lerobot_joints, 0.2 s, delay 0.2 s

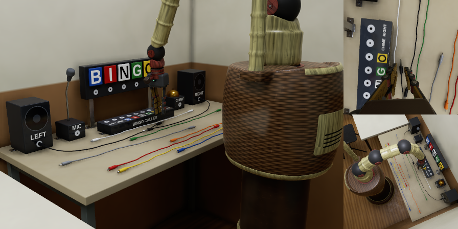R joints -4 52 20 84 -15 23 91, 649 19 853, 3 -10 -99, -96 -29 0, 22. Torso joints 393. Base. Camera -696 1089 1308, 73 -62 -27, -65 -76 0
{"j1.pos": -4.3, "j2.pos": 51.5, "j3.pos": 20.2, "j4.pos": 84.3, "j5.pos": -14.7, "j6.pos": 23.2, "j7.pos": 91.1, "grip.pos": 17, "t1.pos": 392.6, "forward.pos": 0.0, "left.pos": 0.0, "turn_left.pos": 0.0}

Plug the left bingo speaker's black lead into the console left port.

{"j1.pos": -4.3, "j2.pos": 52.2, "j3.pos": 20.1, "j4.pos": 84.1, "j5.pos": -12.7, "j6.pos": 22.7, "j7.pos": 89.3, "grip.pos": 17, "t1.pos": 392.6, "forward.pos": 0.0, "left.pos": 0.0, "turn_left.pos": 0.0}
